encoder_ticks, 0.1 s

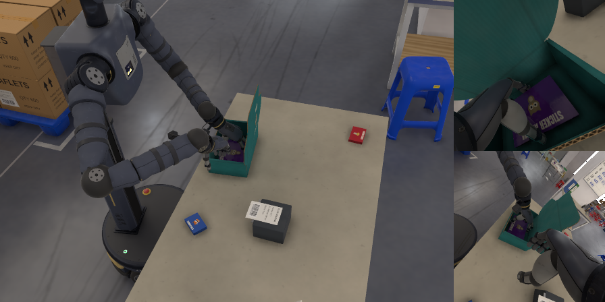R joints 40 64 -52 112 91 -60 -40, 440 -218 203, 1 0 -100, 25 97 0, 59, tips 15 10 124, 21 84 126, 4 84 125, -12 85 121, -27 87 109. L joints 21 15 -59 93 -4 -70 57, 474 13 19, -1 0 -100, -100 8 1, 96, tips 15 14 122, 24 -104 125, 6 -104 126, -10 -43 56, -22 -42 51. Torso joints 821. Base. Camera 703 -1204 1264, -15 69 -71, 99 14 -7
2505,2772,1457,3325,3081,1369,1592,59,15,10,124,21,84,126,4,84,125,-12,85,121,-27,87,109,2291,2215,1380,3103,2001,1248,2697,96,15,14,122,24,-104,125,6,-104,126,-10,-43,56,-22,-42,51,821,0,0,2048

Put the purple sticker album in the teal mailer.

2504,2772,1458,3327,3081,1369,1593,60,15,9,124,21,84,125,4,84,125,-12,85,121,-27,87,109,2317,2208,1401,3118,2069,1192,2658,96,15,13,123,24,-104,125,6,-104,126,-11,-42,56,-22,-42,51,821,0,0,2048
